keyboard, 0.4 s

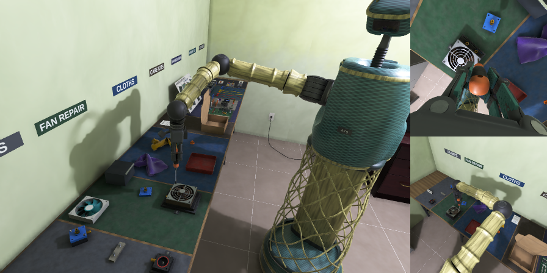R -102 626 942, -1 100 -1, -17 1 98, 31. Base. Camera 858, 3 48 88, 100 -6 0

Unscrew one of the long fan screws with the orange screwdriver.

> d1 r6 s1 e27 x31
